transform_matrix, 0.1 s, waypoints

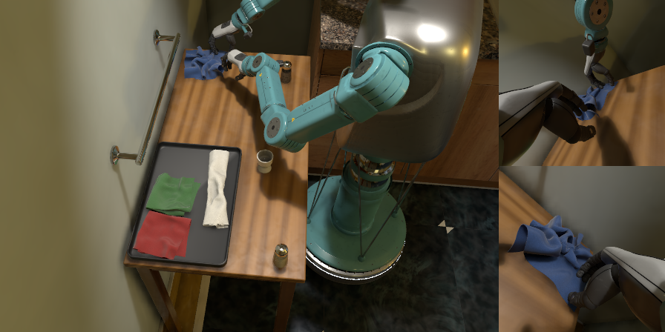R 640 -243 16, 4 1 -100, 98 18 4, 33, tips 15 22 124, 21 70 125, 4 70 125. L 538 -94 68, 33 -17 -93, -82 42 -38, 32, tips 15 -23 124, 21 -70 125, 4 -71 125. Base. Camera 83 983 1107, 20 -56 -81, -94 -34 0
right matrix: -0.176 0.984 0.037 0.640 0.984 0.175 0.009 -0.243 0.002 0.038 -0.999 0.016; gripper: 0.033; thumb: 0.015 0.022 0.124; index: 0.021 0.070 0.125; middle: 0.004 0.070 0.125
left matrix: -0.458 -0.824 0.334 0.538 -0.889 0.425 -0.172 -0.094 0.000 -0.376 -0.927 0.068; gripper: 0.032; thumb: 0.015 -0.023 0.124; index: 0.021 -0.070 0.125; middle: 0.004 -0.071 0.125
base: 0.000 0.000 0.000

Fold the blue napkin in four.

right matrix: -0.181 0.983 0.036 0.639 0.983 0.181 0.008 -0.244 0.001 0.037 -0.999 0.011; gripper: 0.020; thumb: 0.016 0.034 0.122; index: 0.021 0.063 0.124; middle: 0.004 0.067 0.124
left matrix: -0.459 -0.824 0.333 0.538 -0.889 0.425 -0.172 -0.094 0.000 -0.375 -0.927 0.068; thumb: 0.015 -0.024 0.124; index: 0.021 -0.071 0.126; middle: 0.004 -0.071 0.126
